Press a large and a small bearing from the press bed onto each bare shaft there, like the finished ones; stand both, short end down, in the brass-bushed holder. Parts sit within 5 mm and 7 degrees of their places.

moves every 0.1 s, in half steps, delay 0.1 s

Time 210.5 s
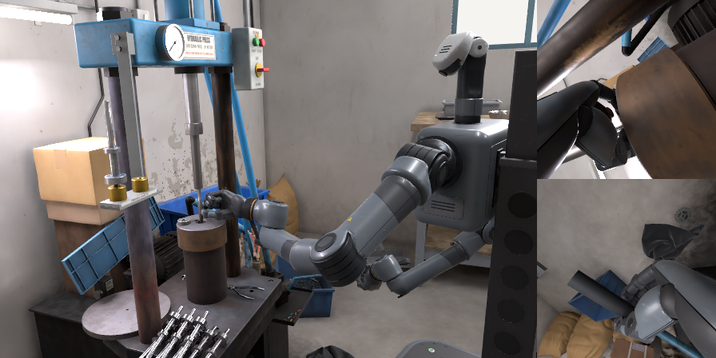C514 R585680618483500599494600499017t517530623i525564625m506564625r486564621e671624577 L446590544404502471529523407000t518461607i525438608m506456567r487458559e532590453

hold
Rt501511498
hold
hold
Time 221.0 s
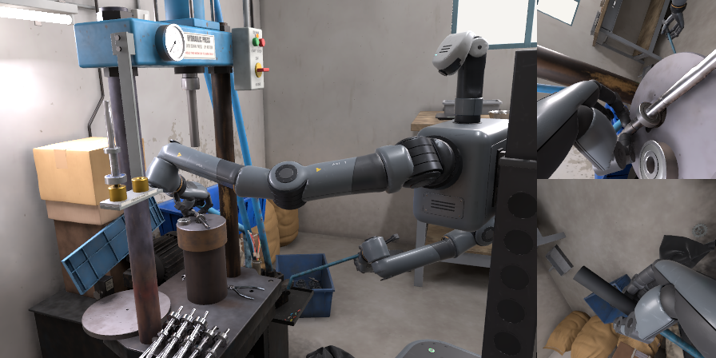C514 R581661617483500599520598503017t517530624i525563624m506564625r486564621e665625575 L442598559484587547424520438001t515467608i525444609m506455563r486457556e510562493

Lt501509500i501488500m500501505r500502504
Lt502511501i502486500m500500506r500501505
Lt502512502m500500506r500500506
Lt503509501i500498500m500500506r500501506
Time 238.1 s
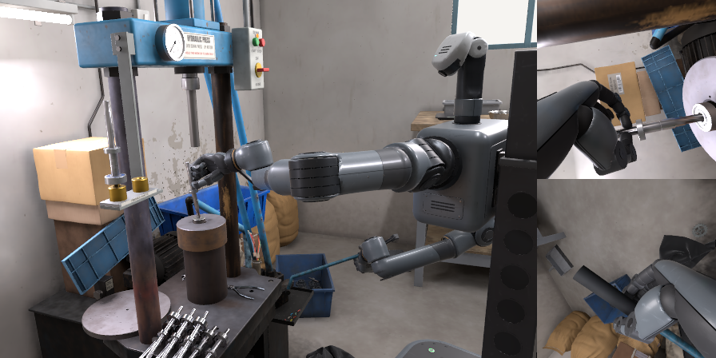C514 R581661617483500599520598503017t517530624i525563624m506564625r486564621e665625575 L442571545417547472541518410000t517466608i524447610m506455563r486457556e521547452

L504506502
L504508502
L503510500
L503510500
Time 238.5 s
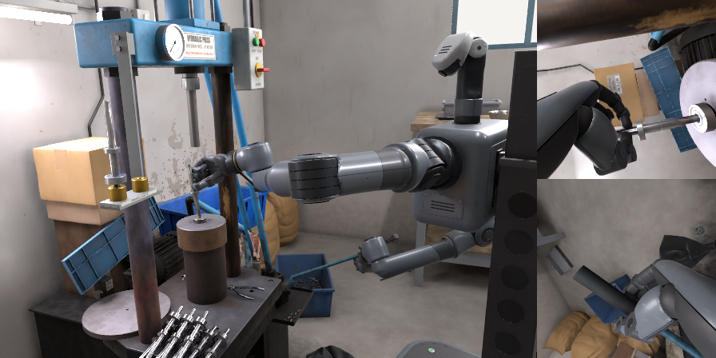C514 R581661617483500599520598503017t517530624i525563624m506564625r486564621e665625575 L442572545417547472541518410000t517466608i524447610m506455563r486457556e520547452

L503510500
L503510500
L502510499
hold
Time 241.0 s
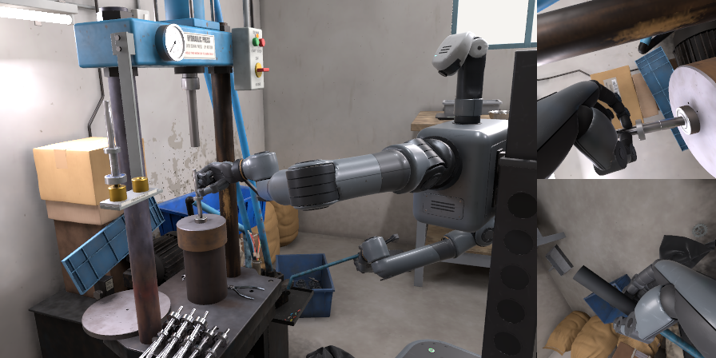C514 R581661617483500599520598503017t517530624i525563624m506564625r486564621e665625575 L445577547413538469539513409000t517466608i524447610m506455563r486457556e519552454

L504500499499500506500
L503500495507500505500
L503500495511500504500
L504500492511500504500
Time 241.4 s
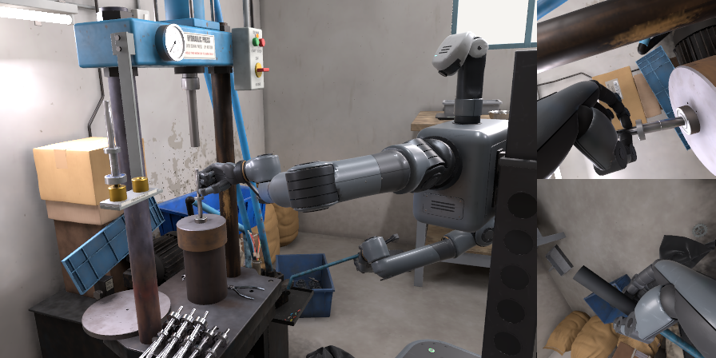C514 R581661617483500599520598503017t517530624i525563624m506564625r486564621e665625575 L446576546412536470538517409000t517466608i524447610m506455563r486457556e520552453

L502500493508498504500
hold
L500500500
hold
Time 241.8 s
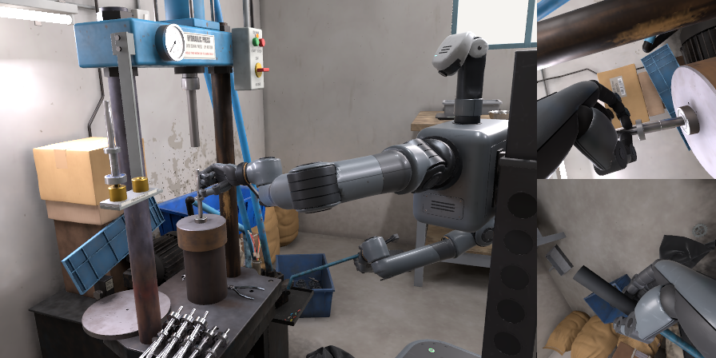C514 R581661617483500599520598503017t517530624i525563624m506564625r486564621e665625575 L446576546411535470538521410000t517466608i524447610m506455563r486457556e520552452

hold
R507524502498500510500 Lt502492496i499509493
R512548503497500518500 Lt502493497i499508494
R518564503496500524500 Lt502494498
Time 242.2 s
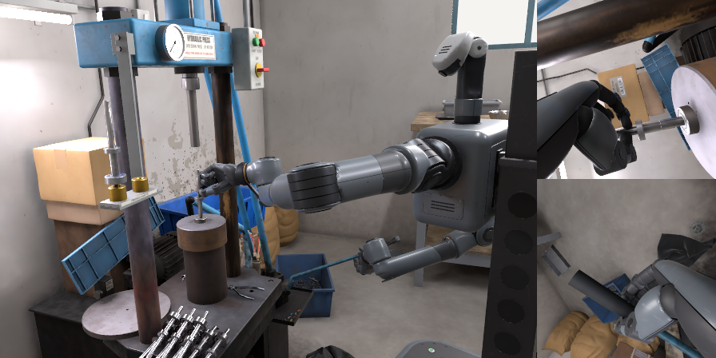C514 R582664618483501599515599502020t516527624i525563624m506564625r486564621e666625576 L446576545411535470538521410000t517466608i524447610m506455563r486457556e520552452

R518574503494500525500t500504499 Li499507495
R515572503494498525500t500506499 Lt502495498
R511560504495498519500t501508499
R507538502498500510500t501510499 Li500506496
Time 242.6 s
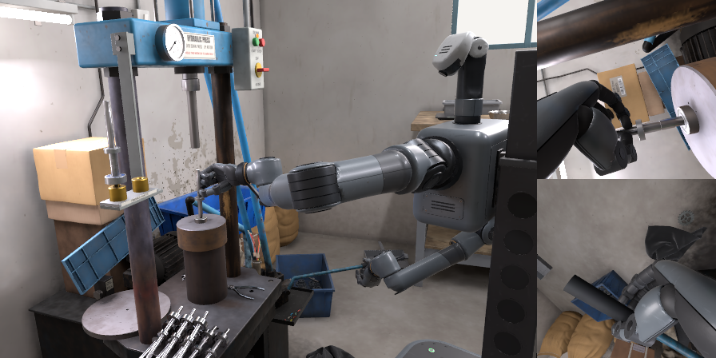C514 R585678618483500598497600499025t516522624i525563624m506564625r486564621e670624577 L446576545411535470538521410000t517467608i524447610m506455563r486457556e520552452

Rt502513498
Rt502515498 Lr500500501
Rt502516497 Lt502495498m500500501
Rt502517497
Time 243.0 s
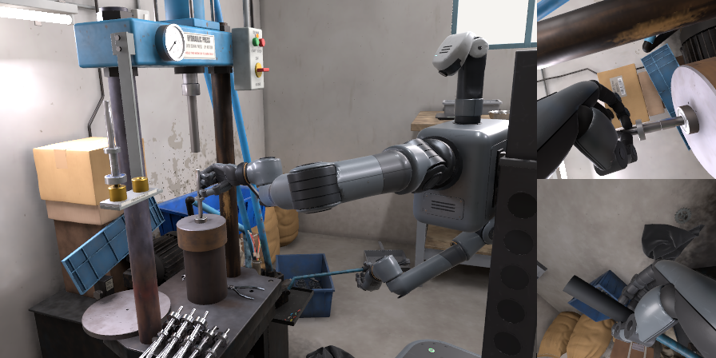C514 R585680618483500599494600499024t516523624i525563624m506564625r486564621e671624577 L446576545411535470538521410000t518467608i524447610m506455563r486457557e520552452

Rt502518497
Rt502518497
Rt502517497
Rt502516496
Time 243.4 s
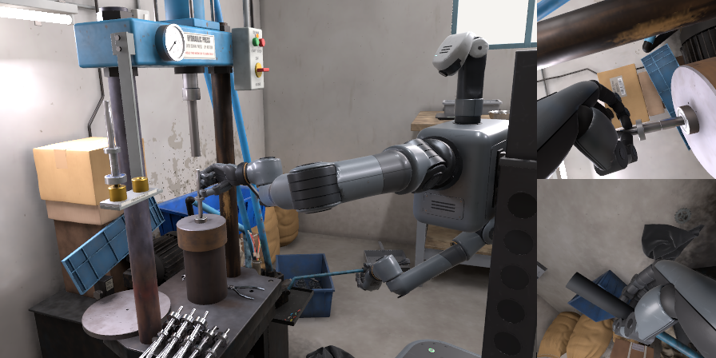C514 R585680618483501599494600498019t517528624i525563624m506564625r486564621e671624577 L446576545411535470538521410000t518467608i524447610m506455564r486457557e520552452

Rt502516496
hold
hold
hold
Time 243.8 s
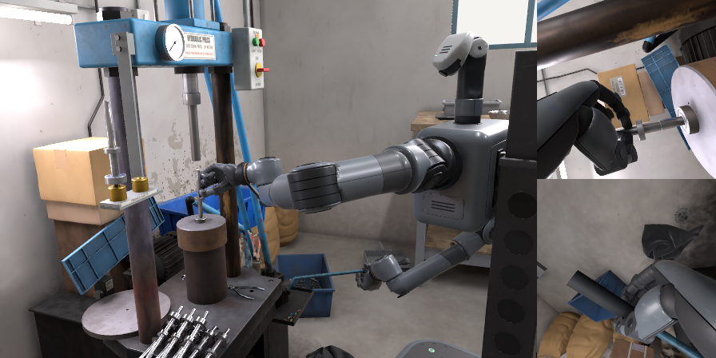C514 R585680618483501599494600498017t517530624i525563624m506564625r486564621e671624577 L446576545411535470538521410000t518467608i524447610m506455564r486457557e520552452

hold
hold
hold
hold
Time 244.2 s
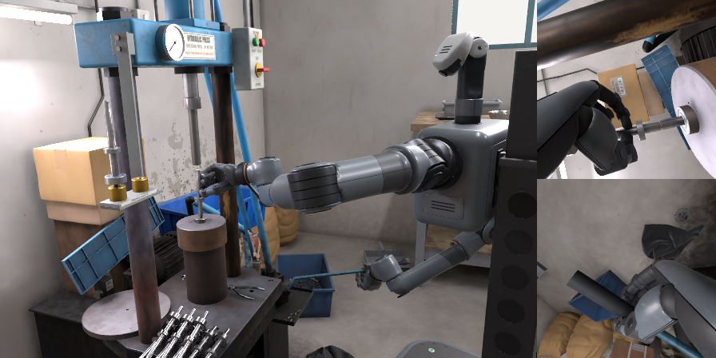C514 R585680618483501599494600498017t517530624i525563624m506564625r486564621e671624577 L446576545411535470538521410000t518467608i524447610m506455564r486457557e520552452

Rt501514497
hold
hold
hold
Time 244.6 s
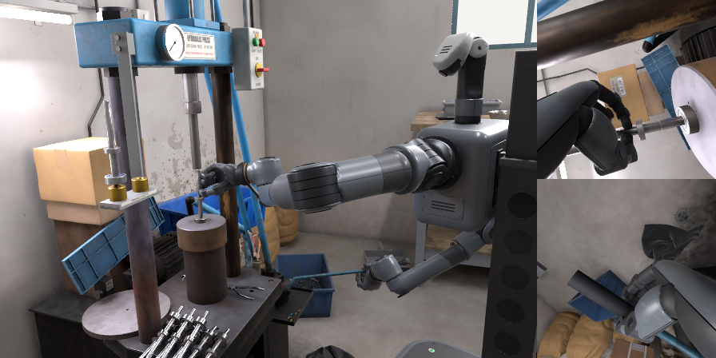C514 R585680618483501599494600498017t517530624i525563624m506564625r486564621e671624577 L446576545411535470538521410000t518467608i524447610m506455564r486457557e520552452

hold
hold
Lt499495498m500500501
hold
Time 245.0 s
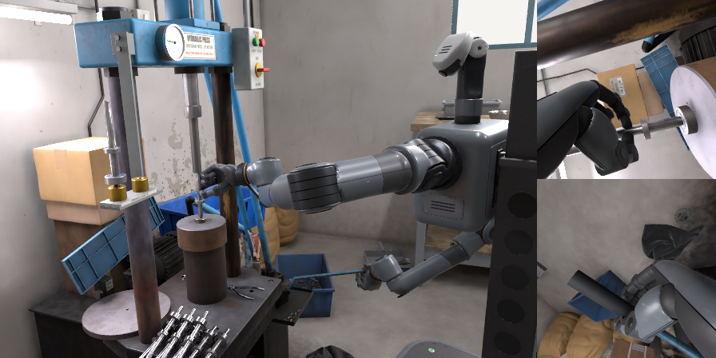C514 R585680618483501599494600498017t517530624i525563624m506564625r486564621e671624577 L446577545411535470538521410000t519467608i524447609m506455564r486457557e520552452

hold
Rt501513496
hold
hold
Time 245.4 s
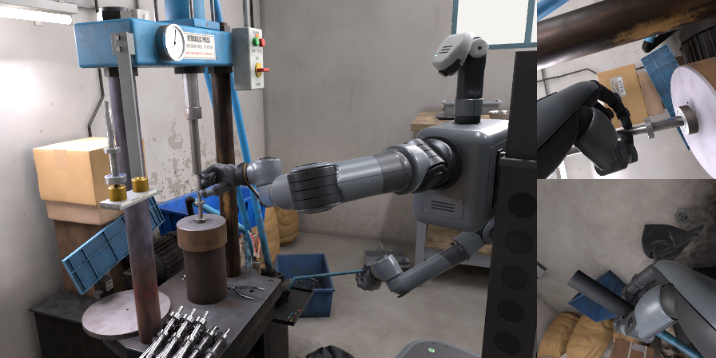C514 R585680618483501599494600498017t517530623i525563624m506564625r486564621e671624577 L446576545411535470538521410000t518467608i524447609m506455565r486457557e520552452

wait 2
Rt500512497
hold
Rt500511497
hold
Rt501511498
R503508500500500500500
hold
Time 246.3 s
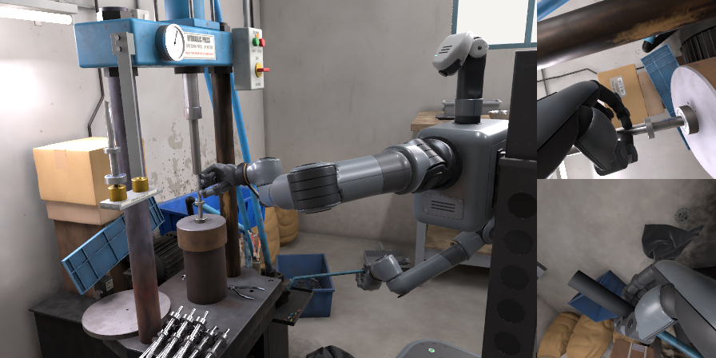C514 R585680618483501599494600498017t516530623i525563624m506564625r486564621e671624577 L446576545411535470538521410000t518467608i524447609m506455565r486457557e520552452

hold
Le502516499
Le503534498
Le506552498
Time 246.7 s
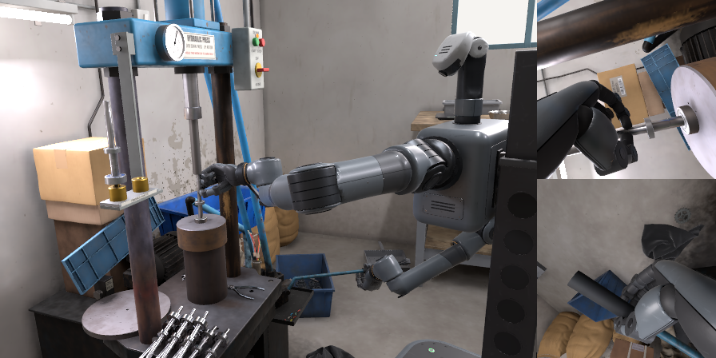C514 R585680618483501598494600498018t516529624i525563624m506564625r486564621e671624577 L446576545411535470538521410000t518467608i524447609m506455565r486457557e521556452

Le507560502
L501500502e510564502
Le512568506
L500498503501500502500e516574510
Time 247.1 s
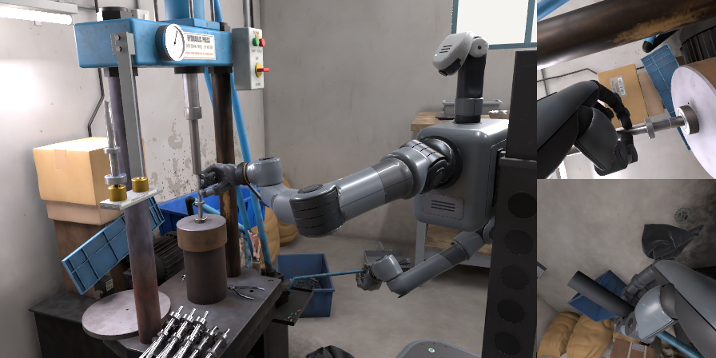C514 R585680618483501598494600498018t516529624i525563624m506564625r486564621e671624577 L446576545411536470539521410000t518467608i524447609m506455565r486457557e523569452

Rt502512497 Li500505497e516564513
hold
hold
hold
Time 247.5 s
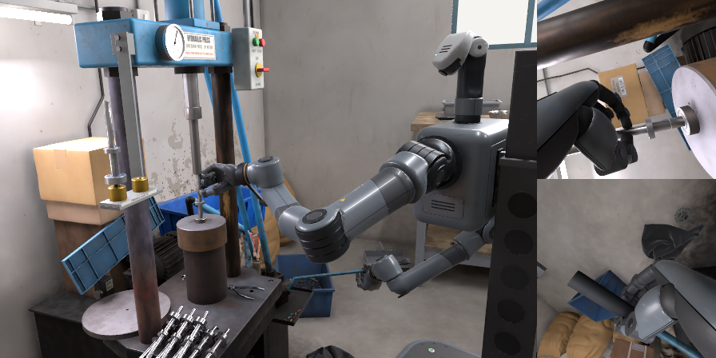C514 R585680618483501598494600498017t517530624i525563624m506564625r486564621e671624577 L446576545411535470538522410000t518467608i524447609m506455565r486457557e525578454

Lt500497499i500502499
Lt501500500i500501500
Lt500501500i500499500
Lt500502500i500498500
Lt499502500i500497500
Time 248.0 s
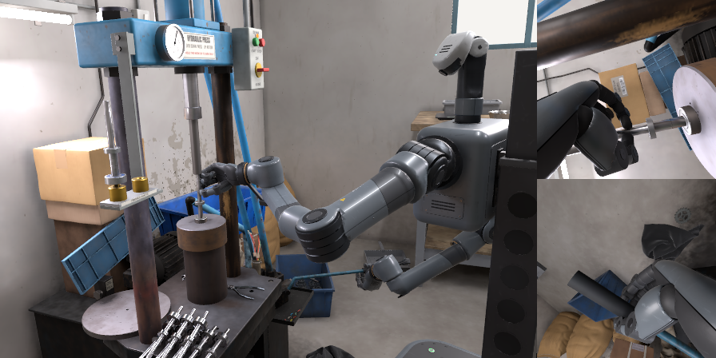C514 R585680618483501598494600498017t517530624i525563624m506564625r486564621e671624577 L446576545411535470538522410003t518469608i525445609m506455565r486457557e525577454

Lt500503500i501497500
Lt500503500i500497500
Lt500501500i501495500m500501502r500501502
Lt499498500m500501505r500501505
Lt499496499m500501507r500502506
L500502500m500500506r500501506
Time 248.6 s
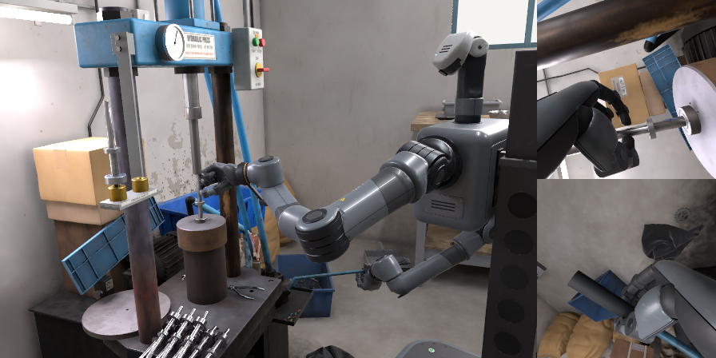C514 R585680618483501598494600498017t517530624i525563624m506564625r486564621e671624577 L446576545411535470538522410006t518471608i525440609m506456567r487458559e525577454

Rt502511497 L499502498m500500505r500501505
hold
L497500500m500500501
L497500500t501498500i500504499m500500501
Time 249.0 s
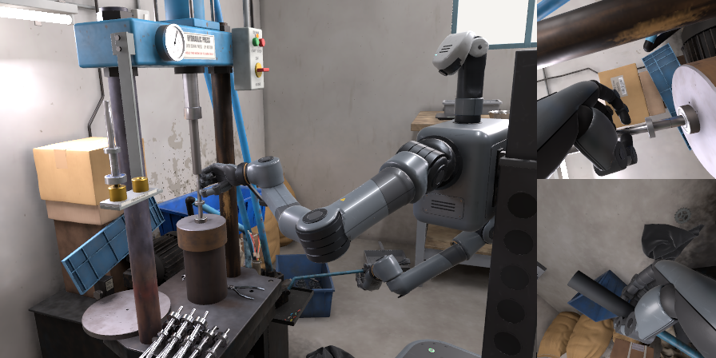C514 R585680618483501598494600498017t517530623i525563624m506564625r486564621e671624577 L446576545411535470538522410004t517468607i525439610m506456574r487460566e525577454

Lt500501500i499506499
Lt500501500
Li500505500
Li499505500
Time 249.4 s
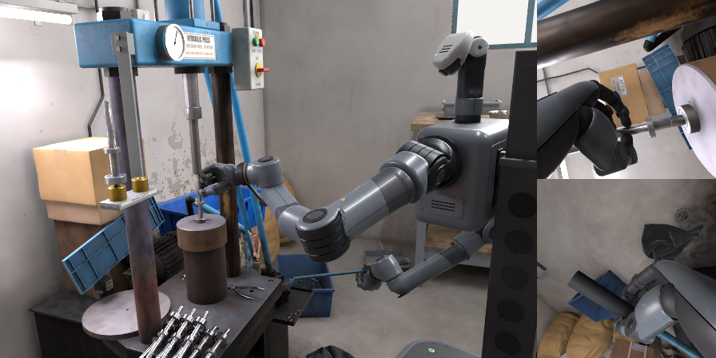C514 R585680618483501598494600498017t517530623i525563624m506564625r486564621e671624577 L446576545411535470538522410002t517468607i525444609m506456575r487460566e525577454

Lt500499500i500501500
Lt501496499i500502498m500500499r500500499
L499502498t501492497i500505496m500500497r500500497
Rt502511498 Lt501492497i500506496
Lt501495498i500505497m500500497r500500497
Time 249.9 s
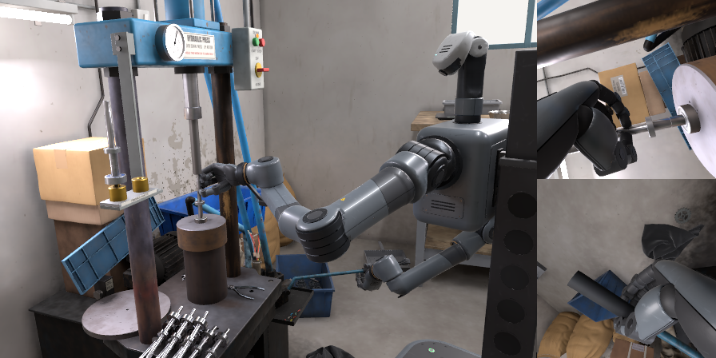C514 R585680618483501598494600498017t517530623i525563624m506564625r486564621e671624577 L446576545411535470538522410000t517466607i525446609m506456573r487460564e525577454

Lm500500497r500500497
Lt501497499i500504498m500500497
Li500505497m500500497r500500497
R503504500 Lt501495498i500506496m500500497
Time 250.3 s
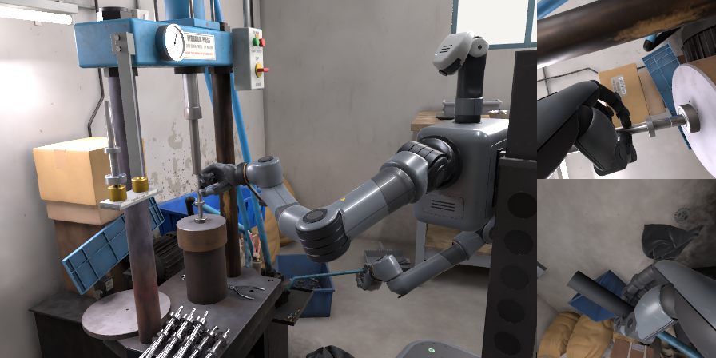C514 R585680618483501598494600498018t517529624i525563624m506564625r486564621e671624577 L446576545411535470538522410000t517466607i525446609m506456569r487460561e525577454

R500492500501500494500t502512497 Lt501493497i500507495m500500497r500499497
R497476500503500488500 Lt501492497i499508495m500500497
R490450498504500479500t502512497 Lm500500497r500499498
R483428495505502471500 Lt501491497i499510495r500499498
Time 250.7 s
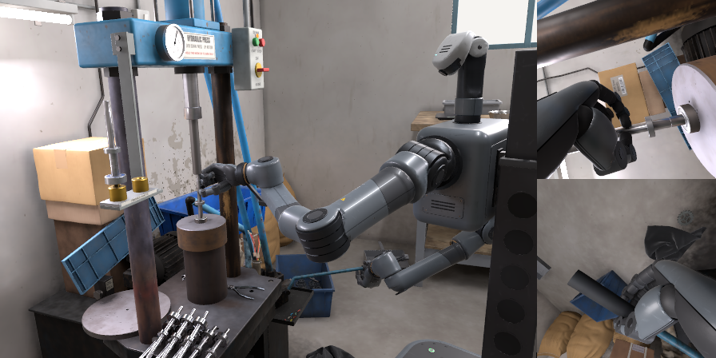C514 R585676618482501598500600499016t517531623i525563624m506564625r486564621e671624577 L446576545411535470539522410000t517466607i525446608m506456566r487459558e525577454

R475414494505502465500t501510498 Lt501494498i500507497m500499498
R469408494507500464500t500507498 Lr500499499
R463408492507500464500t499503499
R460414491507502464500t499497501 Lt501495498i500506497
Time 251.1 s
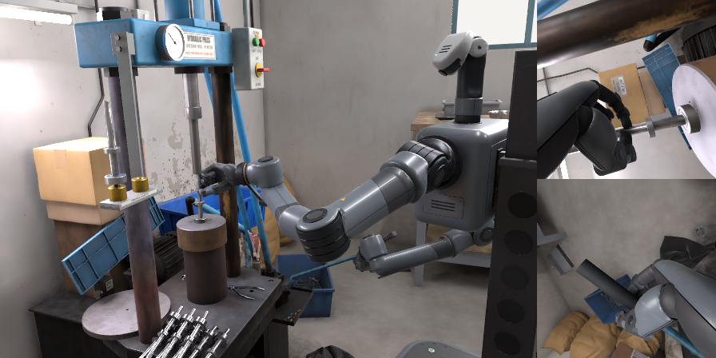C514 R578655617482502598529596504009t518540621i525568625m506564625r486564621e661625575 L446576545411535470538522410000t517466607i525446609m506455564r486457556e525577453

R461422493507502471500t499491502 Lt501494497i499507496
R469440494505500478500t499491502i499494499 Lt501495498i499506496
R481462495503500488500t499493501i499491499 Lt501494498i499507496
R490480498i499489499 Lt502493497i500508495
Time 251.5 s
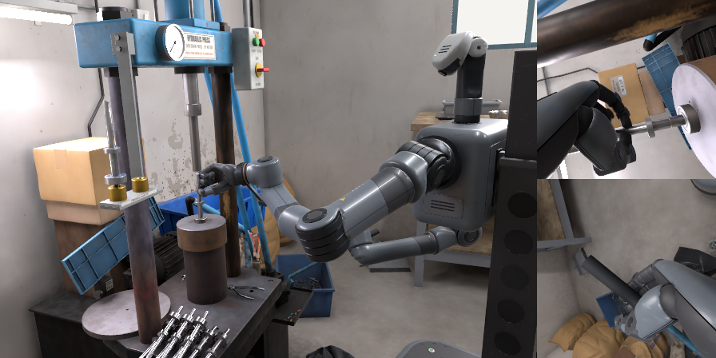C514 R572644616483501598544590507019t517532623i526572626m506564625r486564621e652624576 L445576545411535470539521410000t517466607i525446609m506455564r486457556e525577453

R496488498502500499500i499487498 Lt502492497i499509495
Ri499485497 Lt502493497i500508495
Ri499484496 L502498499t502496498i500505497
Ri499483496 L502494499
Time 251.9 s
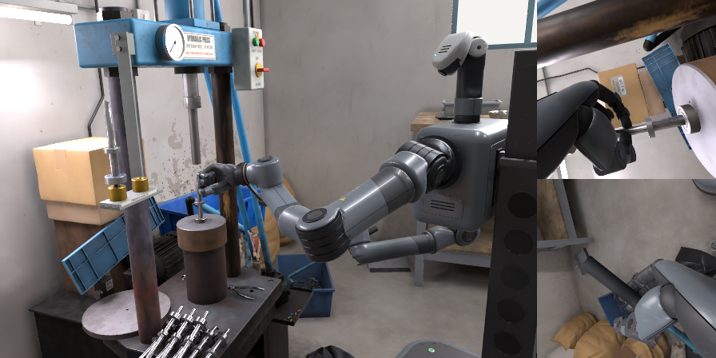C514 R572643616483500598544589507021t517530623i526570626m506564625r486564621e650624576 L446576545411535470538521410000t517466607i525446609m506455564r486457556e525577453

Ri498483496 L500488497
Ri498483496 L500480497i500504497
Ri499483496 L502474499t501495498i500505497
L502474499t501493497i500506496
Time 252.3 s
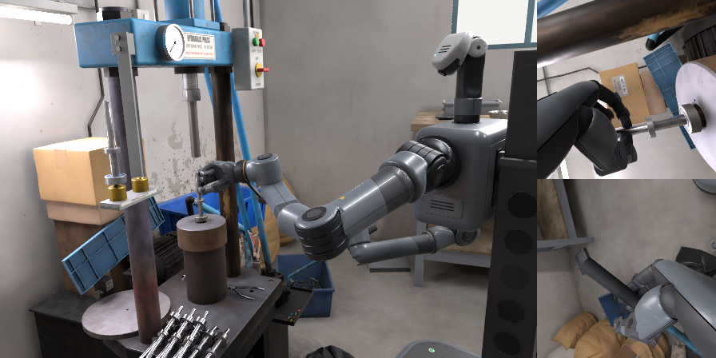C514 R572643616483500598544589507019t517530623i525566625m506564625r486564621e650624576 L445573545411535470538521410000t518467607i525446609m506455564r486457556e524576454

Ri499484496 L502474499i500507496
L503472498t501491496i500508495
L508472494499502498500i499509495
L514472486499502496500t501490496i499509494
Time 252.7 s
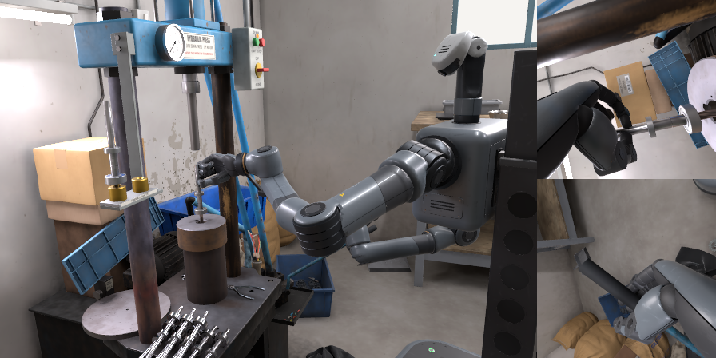C514 R572643616483500598544589507017t517530623i525564625m506564625r486564621e650624576 L446568545411536471538521410000t517467607i525446609m506455564r486457556e523573453

L529470469498502491500
R500496497 L542466453498504488500
R506504498500502503500 L546462443497506484500
R513516500498500507500i499487496 L541460439498506481500
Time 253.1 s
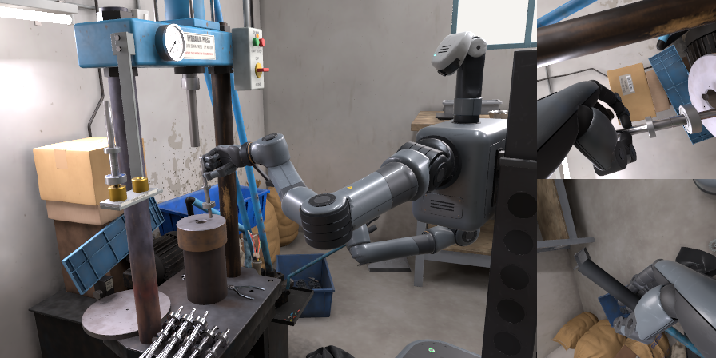C514 R572644616483500599543590507017t517530623i525562625m506564625r486564621e650624576 L454561536414543473536516408000t517466607i525447609m506455564r486457556e528565443

R522534502496500514500i499488496 L528454436501506482500e536490456
R531550503495500522500i499489496 L516446433501506482500e532514467
R532560502494500525500i499491497 L503442423502506483500e527520479
R530560502493500523500i499494498 L498438417502506486500
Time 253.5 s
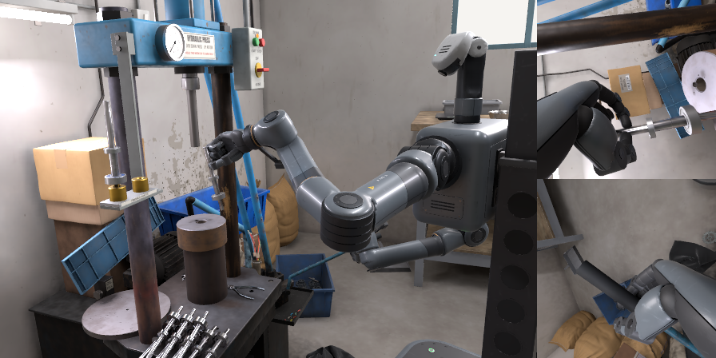C514 R578653617483500599529595505014t517530623i524557623m506564625r486564621e659625576 L458551522418554479533512406000t517466607i525447609m506455564r486457556e535566436

R524548501494500518500i500497499 L497438410502508490500
R517534499496500511500i500501500 L499442406504510492500
R509518498i500502501 L504446402503512495500
Ri500502501 L508450401502514496500
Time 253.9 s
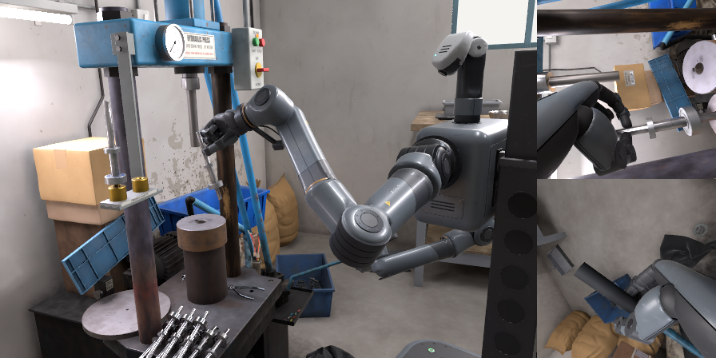C514 R581661618483500599520598503014t517530623i524556622m506564625r486564621e664625576 L459541505420559485527512404000t517466607i525447609m506455564r486457556e539571434

Ri501506502 L502450406502516499500
Ri501506502 L491448412502518499500
Ri500505501 L479444417504520499500
L472440417506520501500
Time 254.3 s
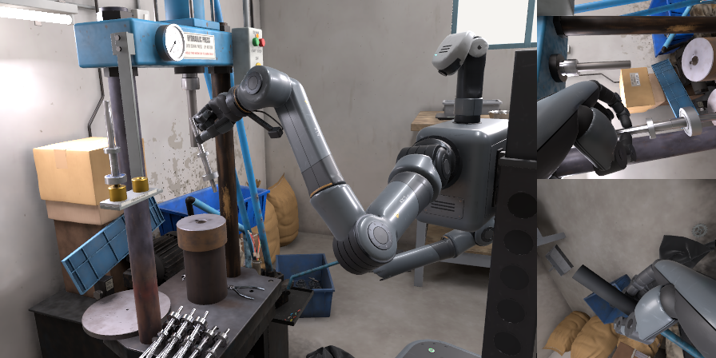C514 R581661617483501599520598503017t517530623i525562625m506564625r486564621e665625575 L458530486420560498513514402000t517466607i525447609m506455564r486457556e541575433

L475438415505520503500
Ri500501500 L478440415506520508500
L469442417507518515500
L458448421506516521500
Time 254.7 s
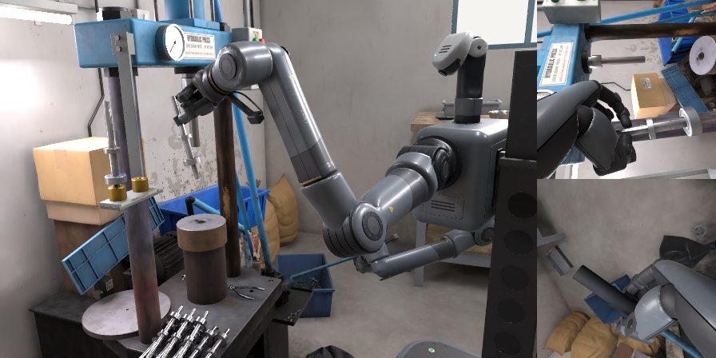C514 R581661617483501599520598503017t517530623i525564625m506564625r486564621e665625575 L452516466417554516494520402000t517466607i525447609m506455564r486457556e536566435

L443454433506512523500
L437462443504510525500
L445476457503506520500
L458492470501502514500
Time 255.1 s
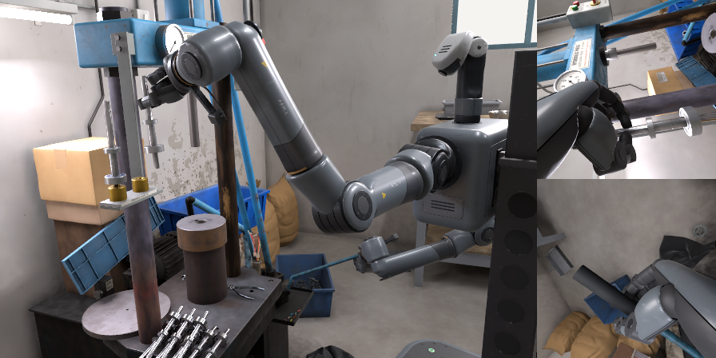C514 R581661617483501599520598503018t517530623i525564625m506564625r486564621e665625575 L440507454411539525482522404000t517466607i525447609m506455564r486457556e532556438

L475504484501500507500
L491508495500500503500
L500508500
L501502502
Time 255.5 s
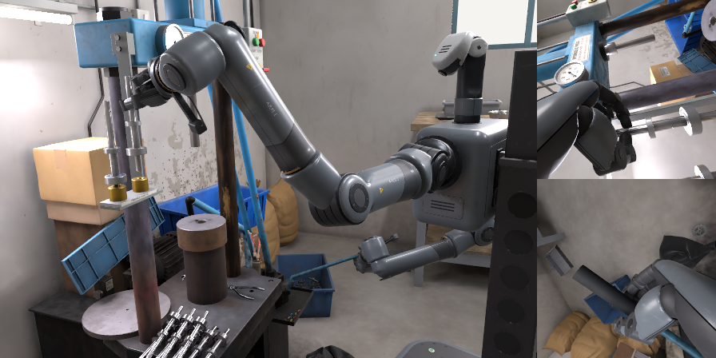C514 R581661617483501599520598503018t517530623i525564625m506564625r486564621e665625575 L436509451410536526481521404000t517466607i525447609m506455564r486457556e531555438

hold
hold
hold
hold
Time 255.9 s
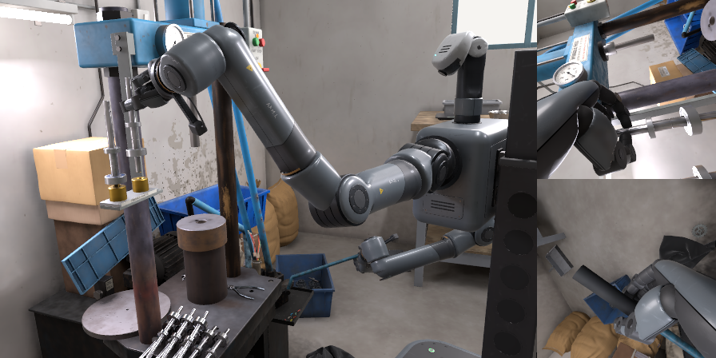C514 R581661617483501599520598503018t517530623i525564625m506564625r486564621e665625575 L436509451410536526481521404000t517466607i525447609m506455564r486457556e531555438

L502500499501500502500
L505502496504500502500
L506504495505500503500
L505506493505500503500
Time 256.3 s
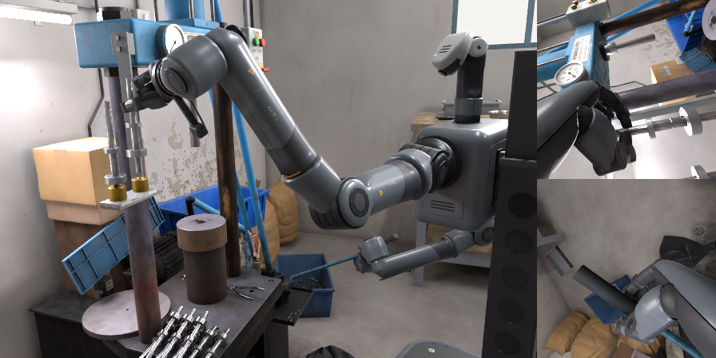C514 R581661617483501599520598503018t517530623i525564625m506564625r486564621e665625575 L437509451410534526481523405000t517466607i525447609m506455564r486457556e531557438

L505506496504500502500
L502506499
L500506500
L501508502
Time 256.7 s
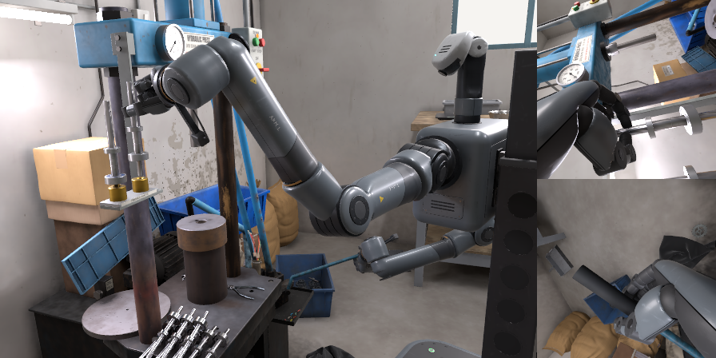C514 R581661617483501599520598503018t517530623i525564625m506564625r486564621e665625575 L437511450409532527480525405000t517466607i525447609m506455564r486457556e531560439

L503510500
L502510499
L500498500
hold
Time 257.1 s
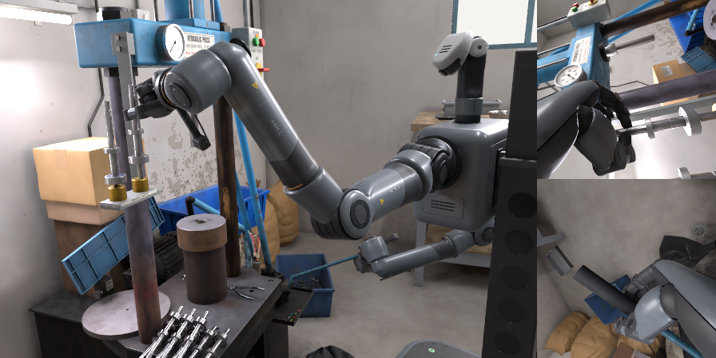C514 R581661617483501599520598503018t517530623i525564625m506564625r486564621e665625575 L437512450409532527480525405000t516466607i525447609m506455564r486457556e531561439

hold
Lt503490495
hold
hold
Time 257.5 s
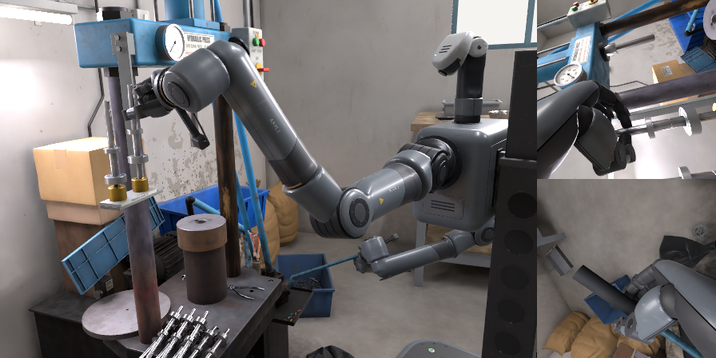C514 R581661617483501599520598503018t517530623i525564625m506564625r486564621e665625575 L437512450409532527480525405000t516466607i525447609m506455564r486457556e531561439

L501494502
L501490502
L503486500
L502486499
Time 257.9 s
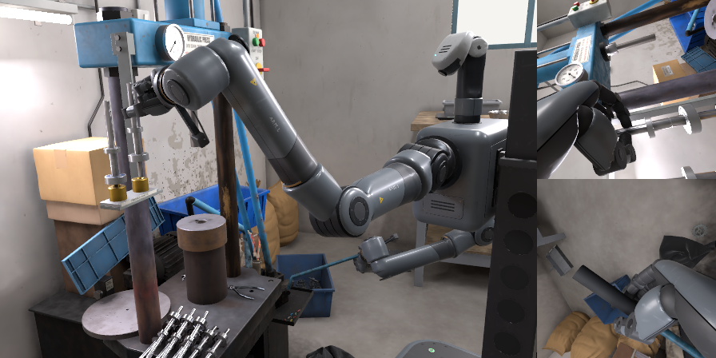C514 R581661617483501599520598503018t517530623i525564625m506564625r486564621e665625575 L437511450409532527480525405000t516466607i525447609m506455564r486457556e531560439

L500486500
L501490502
L501494502
hold
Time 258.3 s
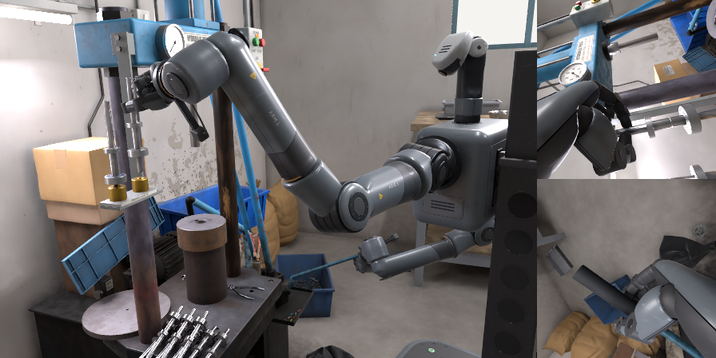C514 R581661617483501599520598503018t517530623i525564625m506564625r486564621e665625575 L437509450409532527480525405000t516466607i525447609m506455564r486457556e531558439

hold
hold
L503502500501500502500
L503504500
